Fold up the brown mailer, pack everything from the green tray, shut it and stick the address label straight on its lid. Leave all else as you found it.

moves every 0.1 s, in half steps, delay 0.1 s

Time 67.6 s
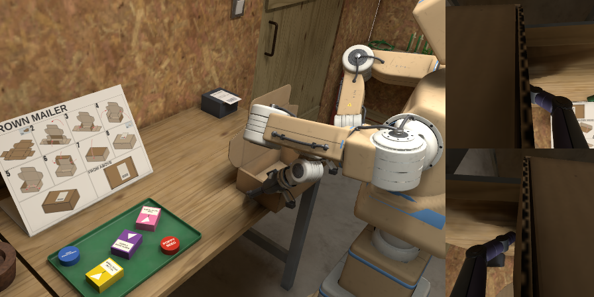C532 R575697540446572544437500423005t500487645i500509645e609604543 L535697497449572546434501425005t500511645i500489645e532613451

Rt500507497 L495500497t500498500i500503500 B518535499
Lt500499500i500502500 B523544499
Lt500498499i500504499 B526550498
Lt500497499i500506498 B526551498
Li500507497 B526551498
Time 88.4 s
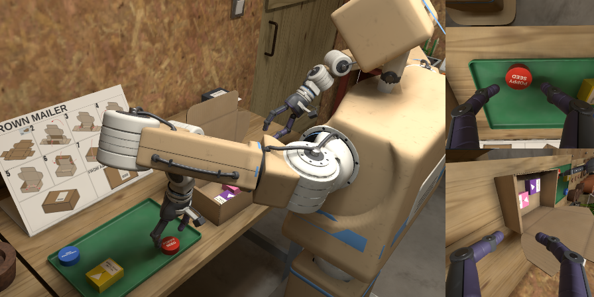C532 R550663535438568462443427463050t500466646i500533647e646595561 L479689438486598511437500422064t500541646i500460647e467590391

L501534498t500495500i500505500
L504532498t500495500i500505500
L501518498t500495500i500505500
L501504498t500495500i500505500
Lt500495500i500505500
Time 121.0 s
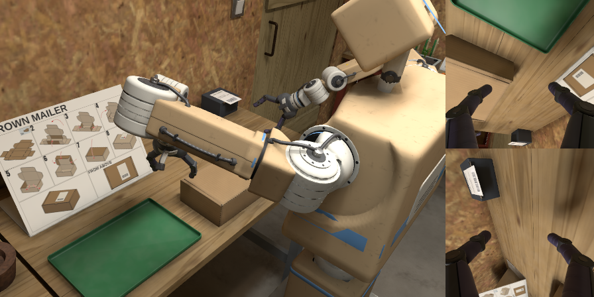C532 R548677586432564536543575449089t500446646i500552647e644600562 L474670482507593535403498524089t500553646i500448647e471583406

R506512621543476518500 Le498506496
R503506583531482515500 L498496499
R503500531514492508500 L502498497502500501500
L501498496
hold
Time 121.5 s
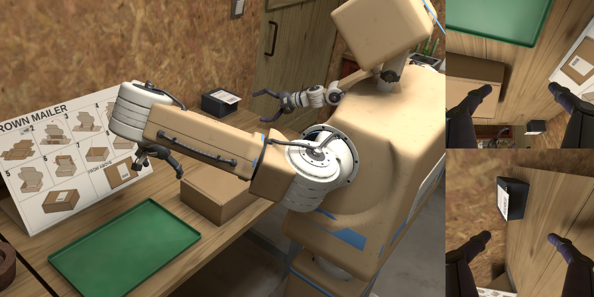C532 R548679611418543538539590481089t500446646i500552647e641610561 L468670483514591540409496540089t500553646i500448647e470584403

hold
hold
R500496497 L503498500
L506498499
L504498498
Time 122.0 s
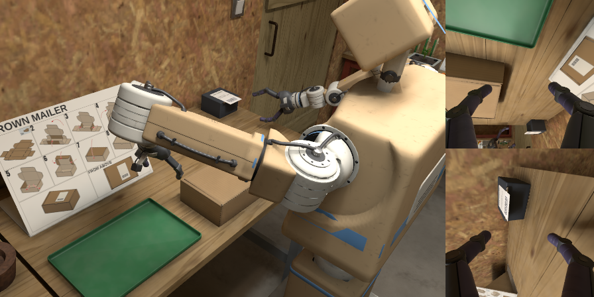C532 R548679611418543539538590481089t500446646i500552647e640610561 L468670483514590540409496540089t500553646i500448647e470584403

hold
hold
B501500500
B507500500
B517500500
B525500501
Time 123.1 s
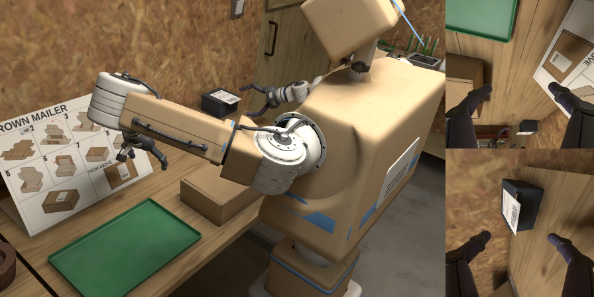C532 R534679622418543539538590481089t500446646i500552647e627610572 L455670494514591540408496540089t500553646i500448647e457584414

hold
hold
hold
hold
hold
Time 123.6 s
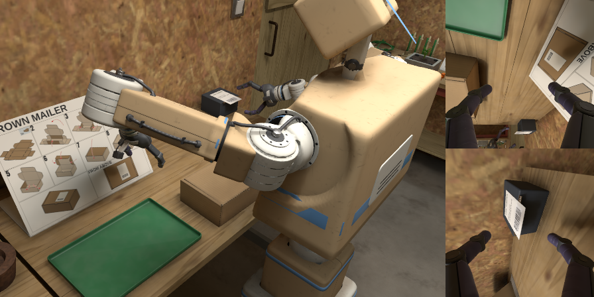C532 R533679623418542539538591481089t500446646i500552647e625610574 L454670495514590540408496540089t500553646i500448647e455584415

hold
hold
R497506498t500509500i500493500
R493516500t500514500i500488500
R496512499502500501500i500488500
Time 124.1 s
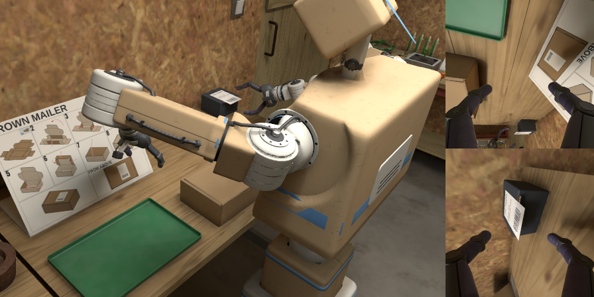C532 R532680623418543538538590481087t500448646i500551647e624611574 L454670495514590540408496540089t500553646i500448647e455584416

Ri500488500
Ri500488500
R497494500t500502500i500488500
R476498517t500511500i500488500
R458502532t500512500i500488500
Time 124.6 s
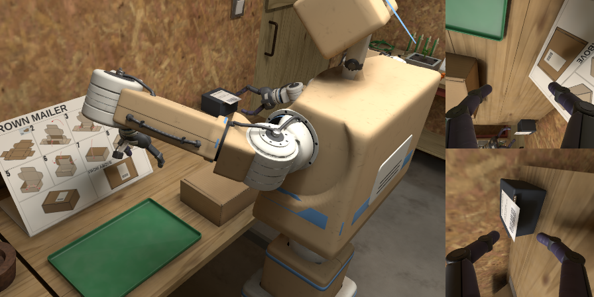C532 R531682624418542539538591482056t500460646i500533647e623613574 L454670495514590540408496540089t500553646i500448647e455584416

R471500521t500512500i500489500
R491496506t500512500i500495500
Rt500503500i500495499
Rt500512496i500480493
Rt500503499i500494498
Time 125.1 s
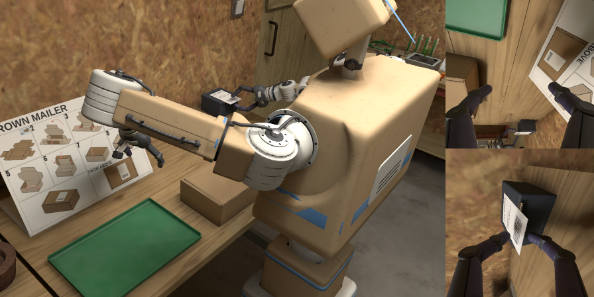C532 R525683629418542539538591482026t500478646i500520647e616616573 L454670495514590540408496540089t500553646i500448647e455584416

Rt500512497i500486495
R498496496t500498502i500510503
R498494496t500497502
Ri500511504
hold
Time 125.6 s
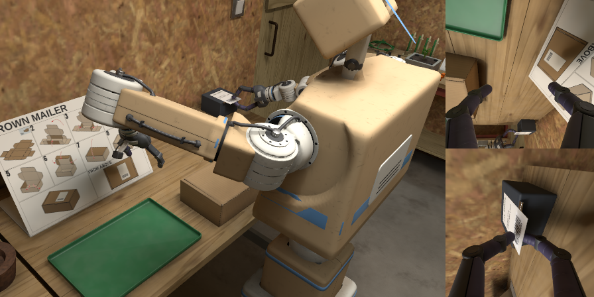C532 R525683629418542539538591482015t500483645i500514645e615616573 L453670495514590540408496540089t500553646i500448647e455584416

hold
Rt500505500i500495500 Lt500488500i500511500
hold
Rt500505500i500495500 Lt500490500i500511500
Rt500505500i500495500 Lt500495500i500512500
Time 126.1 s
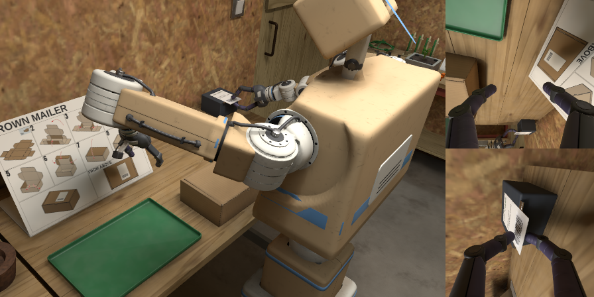C532 R525682629418542539538591482013t500485646i500515647e616616573 L453670495514590540408496540070t500543646i500456647e455584416

Rt500505500i500495500 Lt500497500i500512500
Rt500505500i500495500 Lt500496500i500512500
Rt500505500i500495500 Lt500489500i500512500
Rt500505500i500495500 Lt500488500i500513500
Rt500501500i500499500 Lt500488500i500506500
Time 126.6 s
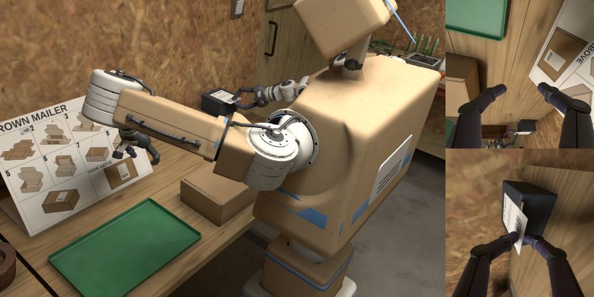C532 R525682629418542539538591482000t500492646i500509647e616616573 L453670495514590540408496540044t500534646i500473647e455584416

Rt500511494i500482491 Lt500488500i500506500
Rt500522486i500466478 Lt500496499i500508498
Rt500530479i500458466 Lt500487496i500523492
Rt500528481i500459468 Lt500496499i500506498
Rt500528481 Lt500489497i500512495
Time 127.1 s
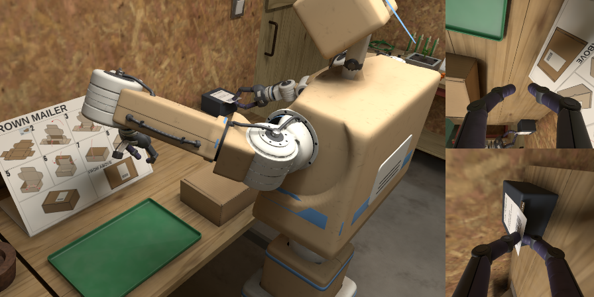C532 R525682629418542539538591482000t500495644i500506646e615616573 L453670495514590540408496540010t500518644i500491643e455584416

Lt500503502i500488504
Lt500504502
Rt500527482
hold
hold
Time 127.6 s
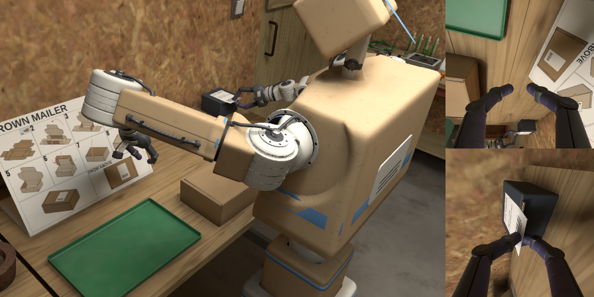C532 R525682629418542539538591482000t500495644i500505645e615616573 L453670495514590540408496540021t500519646i500482646e455584416

hold
R506488495
R509470491
R515440489
R516406487
R503410461498498499500
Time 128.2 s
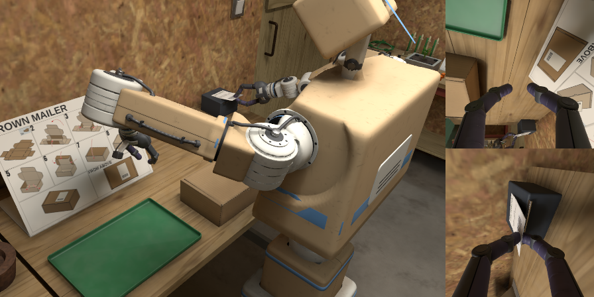C532 R526676628418542539538591482000t500495644i500505645e620611574 L453670495514590540408496540022t500519646i500481646e455584415

R479450422500494497500
R462480398500490497500e499482502
R457488390497490498500e485488504
R457488390497492498500e481494503
R459490391497490498500e473500503
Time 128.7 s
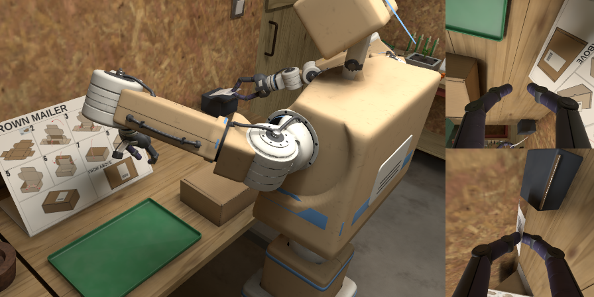C532 R521664607417544534540590483000t500495644i500505645e626602575 L453670495514590540408496540022t500519646i500481646e455585416

R460490389498490499500e468498504
R460490387498490499500e458498505
R459490388497492498500e449500503
R457488390497492498500e438502501
R459492388498490496500e432500499
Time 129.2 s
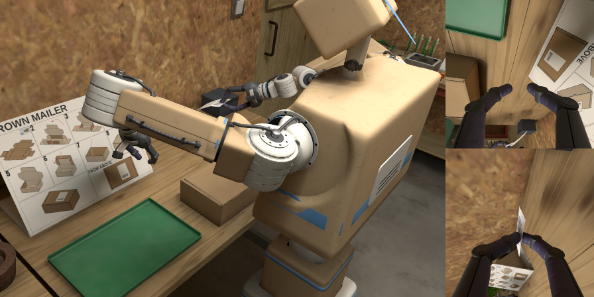C532 R510662577415546527543589484000t500495644i500505645e617601576 L453670495514590540408496540022t500519646i500481646e455584416

R459492391500490497500e427502496
R460490389498492499500e419502490
R460490389497492498500e411498481
R461490392497490498500e410494476
R460490389497490498500
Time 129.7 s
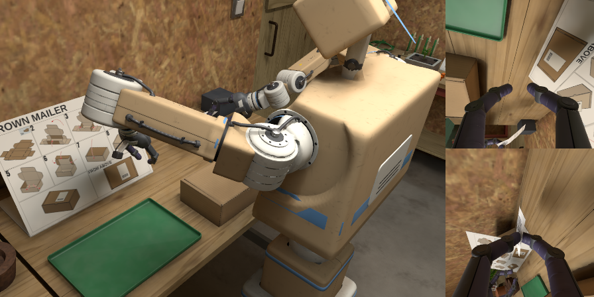C532 R499660547415549519547587486000t500495644i500505645e597601573 L453670495514590540408496540022t500519646i500481646e455584416

R460492389498492496500
R459490391500492497500
R461490392498492499500
R462490390497492498500
R472492415498494496500
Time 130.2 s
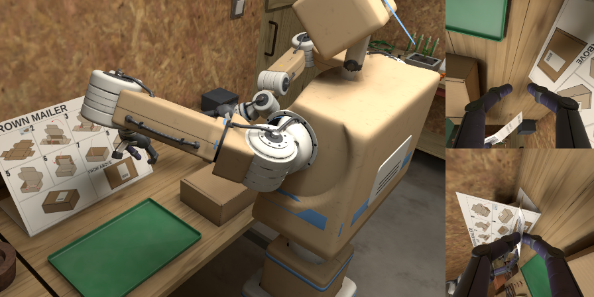C532 R487658517414550510549586488000t500495644i500505645e571603561 L453670495514590540408496540022t500519646i500481646e455584416

R490494462
R501496491
hold
hold
R503498500
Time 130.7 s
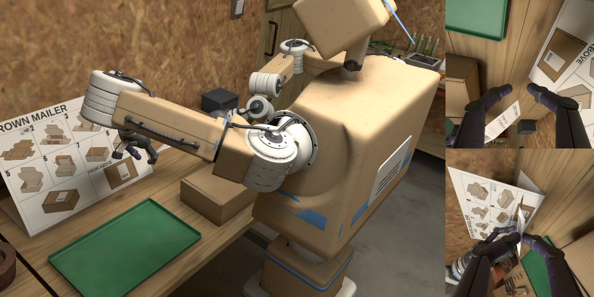C532 R484658505415552508551585489000t500495644i500505645e563605553 L453670495514590540408496540022t500519646i500481646e455584416

B499500499
B493503491
B481508476
B468513461
B457518448
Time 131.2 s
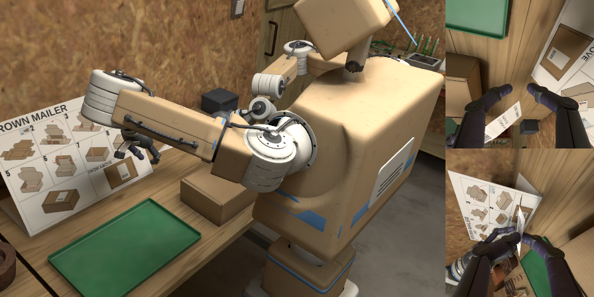C532 R487658506415552511551585487000t500495644i500505645e568605549 L456671496516591540410497543022t500520646i500481646e456584416

B450521439
B447523435
B449522437
B454519444
B464515456
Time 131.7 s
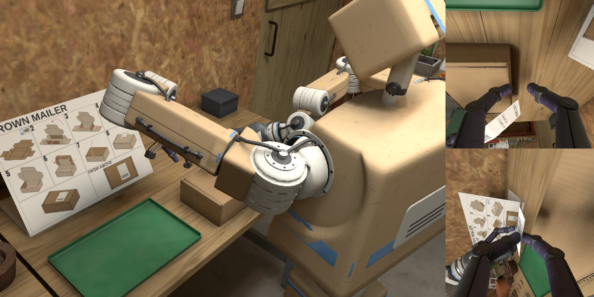C532 R514658496420552529546585476000t500495644i500505645e603605522 L482670494524590536422496562022t500520646i500481646e464584417

B476510471
B490504488
hold
hold
hold
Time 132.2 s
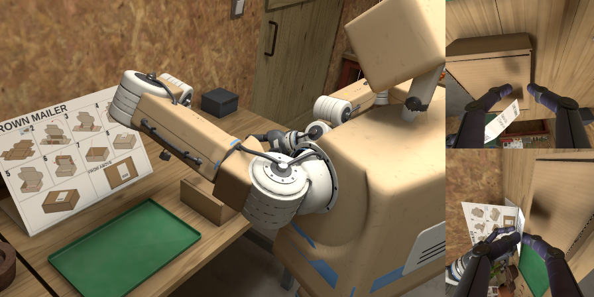C532 R524658491423552537544585472000t500495644i500505645e616605508 L492670492527590533428496569022t500520646i500481646e467585417

hold
hold
hold
hold
hold
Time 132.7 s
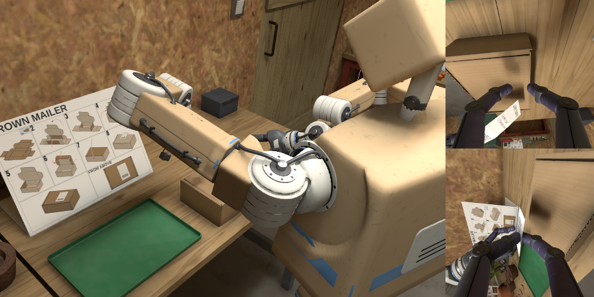C532 R524658491423552537544585472000t500495644i500505645e615605508 L492670492527590533428496569022t500520646i500481646e467584416

hold
R502524497t500525484i500463472 L501496491500496500500
R502554497t500519489i500469480 L500494486500492500500
R502558497t500514493i500477486
R504548498t500510496i500482491 L503496495
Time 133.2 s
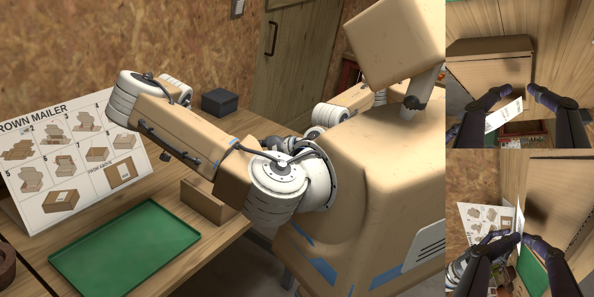C532 R524664491423552537544585472000t500495644i500505645e615607508 L492670490526590534426496567022t500520646i500481646e466584415

R506538499t500508497i500486493
R504526501t500507497i500489494
R504512498t500506497i500490495
R501502498t500505498i500492496
Rt500504498i500492497
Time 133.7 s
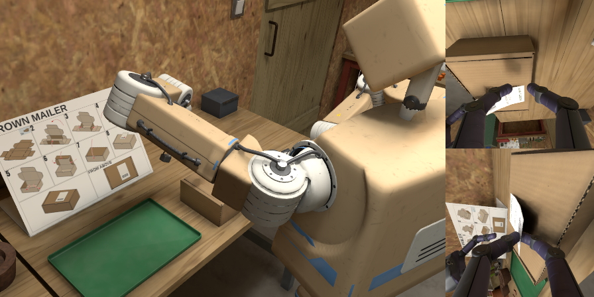C532 R524674491423552537544585472000t500494645i500506646e613608507 L492670490526590534425496566022t500520646i500481646e465584415

R503498500i500493497
Ri500494497
Rt500504498
Rt500503499
R506496499i500494498
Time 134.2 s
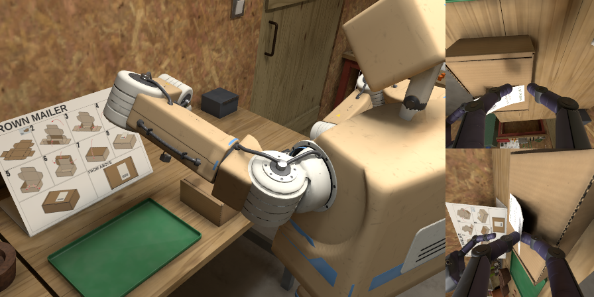C532 R524674491423552537544585472000t500493645i500506646e613608507 L492670490526590534425496567022t500520646i500481646e465584415

L503496500
Ri500495498
hold
L504496498
hold
L517498514
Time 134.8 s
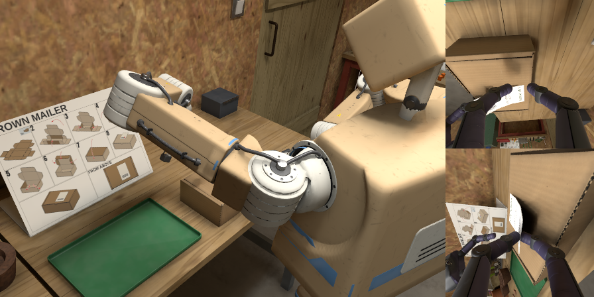C532 R525674491423552537544585472000t500493646i500506646e614608507 L492670490526590534425496567022t500520646i500481646e465584415

L544502545
R504498501 L563508566
L568520570
L553526554
L524526522
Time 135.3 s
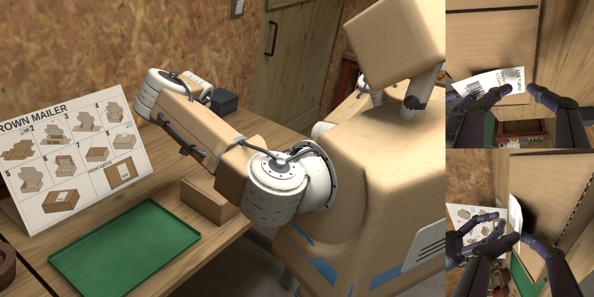C532 R525674491423552537544585472000t500493646i500506646e614608507 L505673504526591533426497567022t500520646i500481646e476588428

R501496496 L504526501
L500528497
L501522498
L502516497i500500501
hold
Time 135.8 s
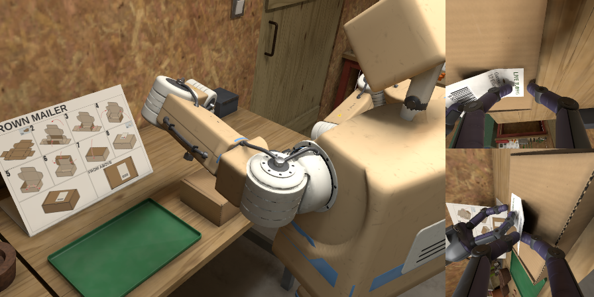C532 R525674491423552537544585472000t500493646i500506646e614608507 L506678506526590534425496567022t500519646i500481645e479592431

Li500500502
Lt500500501
Rt500502499i500497499 L501518498
R500494500t500501500i500499500 L501522498
R499492502t500498500i500502500 L502524497i500500503
R499492502t500496500i500504500 L502524497t500501501
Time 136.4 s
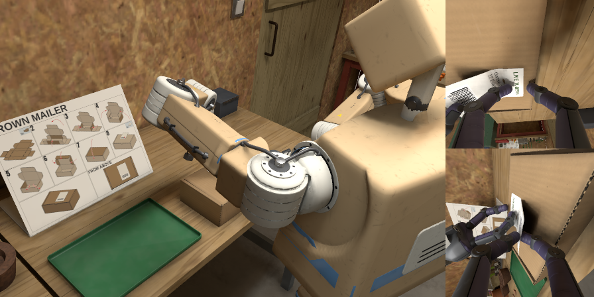C532 R525674491423552537544585472000t500493646i500507647e614608507 L506678506526590535425496566021t500519646i500481646e479593431

R499492502t500490500i500510500
R499494502t500485500i500517499
R501492498t500488500i500518499 Lt500501501
R510490492i500515499
R518490485500498500500 Lt500502501i500499503
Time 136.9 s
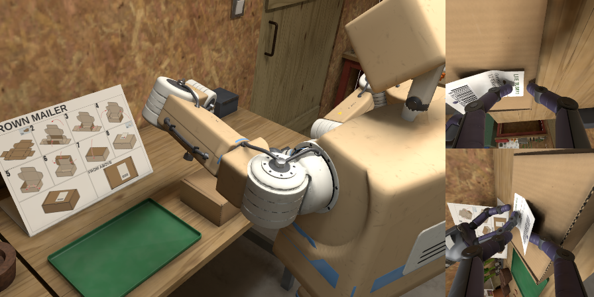C532 R524672491423552537544585472028t500479646i500523647e614608508 L506678506527590535425496566021t500519646i500481646e479593431

R524490480500498500500i500503498 L502524497498500503500
R526492477i500500497
R520494482i500498497
Ri500496498
Ri500495498 Lt500499500
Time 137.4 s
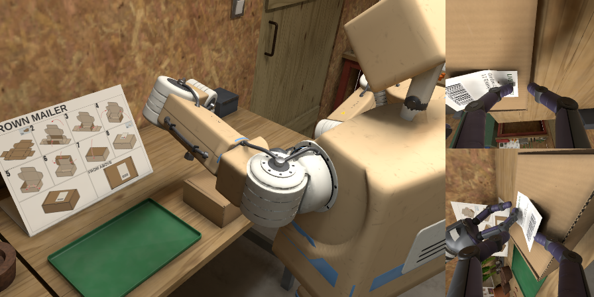C532 R527670489422551537543586473037t500477646i500530647e615608508 L507678506527590534426497567021t500520647i500482645e479593432

Ri500494498 Lt500499499i500497504
Ri500494498
Li500496505
Ri500495498
Li500495505
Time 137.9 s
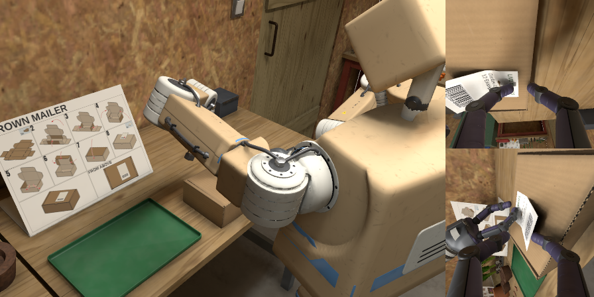C532 R527670489422551537544586473032t500477646i500525646e615608508 L507678506527590534426498567020t500520646i500483645e480593432

Ri500496499
Ri500500501 Li500493504
Ri500501502 Li500492504
R503496495 Li500491505
R510494490 Li500491505
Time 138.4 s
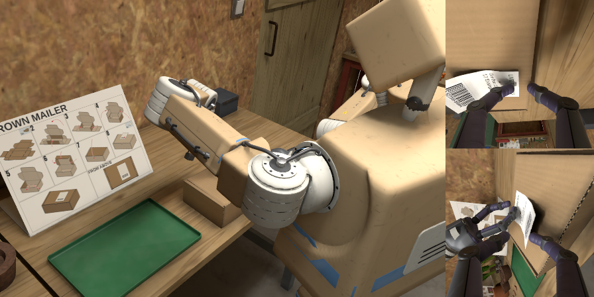C532 R528670488422552536544585472029t500477646i500522646e616608508 L507678506527590534426497567019t500520646i500484646e480593432

R509494491 Li500490505
hold
Li500489505
hold
Li500489505
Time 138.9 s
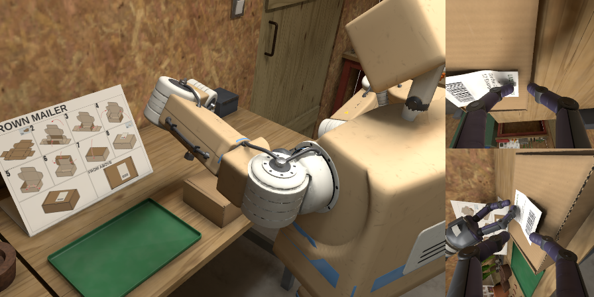C532 R529670487423552536544585472030t500477646i500523647e616609508 L507678507527590534426497567020t500520646i500483646e480593432

Li500488505
hold
Li500487505
hold
hold
Li500487506
R498500499 Li500486506
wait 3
R516498484500502500500 Li500485505
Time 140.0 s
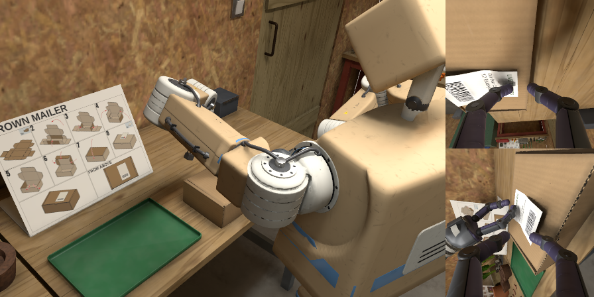C532 R529670487423552536544585472030t500477646i500523647e616609508 L507678507527590534425497567021t500520646i500482646e480593432

R532494471500504500500 L499520492
R546480466500506500500 L501500491499502504500i500485506
R556466468499508502500 L508476486
R563448490500508503500e613674443 L540464467i500486504
R568436511502508501500e622656417 L570462449502502501500i500501499e490466486
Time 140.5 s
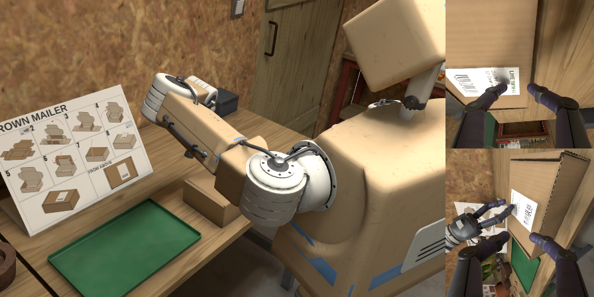C532 R539665481424552539543585469030t500476646i500523647e626629506 L508675505526591533426497567033t500520646i500470652e479591431

R549452514e570578442 L573486444i500510496
R519474508503504502500 L559514446i500512495
R499488504503502502500 L530528467
L509528487i500504498
L503524495
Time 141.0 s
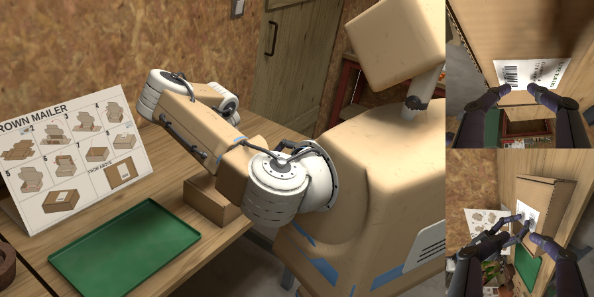C532 R547658484425552542542585469030t500476646i500523647e643650493 L523677494526591534427496568023t500520646i500480647e477588429

L502520497i500501500
L501514498
L500512497t500498500i500502500
Lt500495499i500507498
Lt500491497i500513496
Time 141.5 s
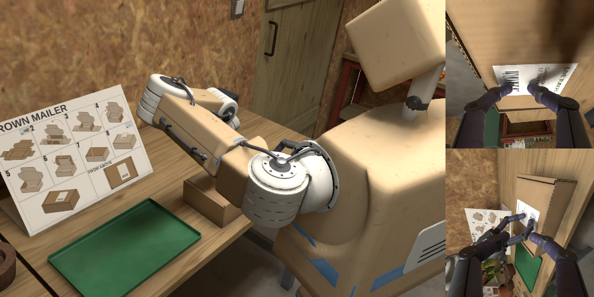C532 R547658483425551542542586469030t500476646i500523647e643650494 L523679494526590534427496568022t500520645i500481646e477591429

R502498501t500495500i500505500 L500508497t500490497i500515495
R503496507t500483500i500517500 L502484494t500502501i500500501
R504494512t500476500i500525500 L503452492t500526505i500472506
R505492513 L504414488t500543503i500452505
R506492516 L503394478t500538500i500456501
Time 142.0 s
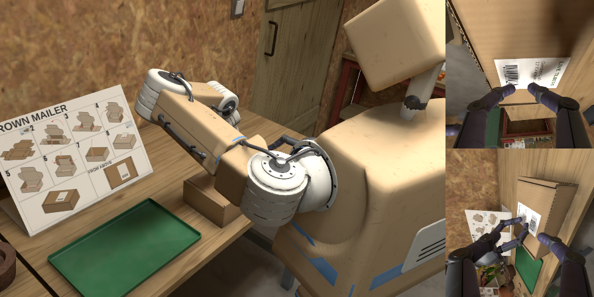C532 R548658486425552542542585469066t500458646i500540647e644651493 L523672493526590534427496568033t500528647i500478647e476588428

R505490518 L504394456e488432465
R503490519 L502406441i500488498e483436454
R503490517 L500440454
R505490518 L501480481
R505492518e501518464
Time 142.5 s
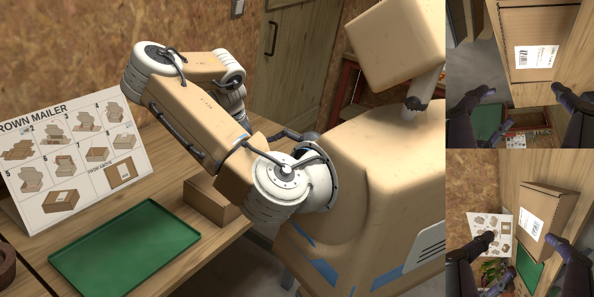C532 R548656491425552541542585469080t500452646i500548647e648660481 L523651483526590534426496568099t500558646i500442647e472572418

Re501504491
hold
hold
hold
hold
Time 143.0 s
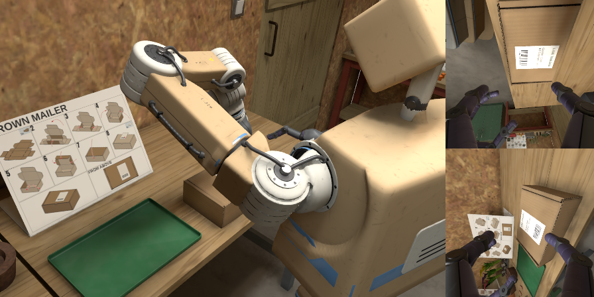C532 R549655493425552542542585469080t500452646i500548647e648663477 L523651483526591533427496568099t500558646i500442647e472572418

R501500496
hold
hold
hold
R501498496
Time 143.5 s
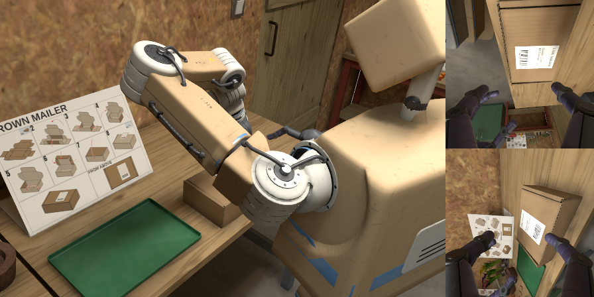C532 R549655493425552542542586469080t500452646i500548647e649662478 L523651483526591533427496568099t500558646i500442647e472572418

hold
hold
hold
hold
hold
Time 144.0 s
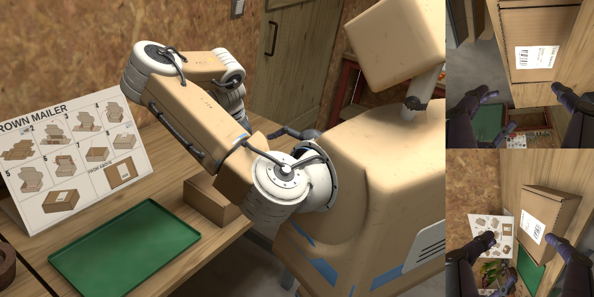C532 R549655493425552542542585469080t500452646i500548647e649662478 L523651483526591533427496568099t500558646i500442647e472572418

done
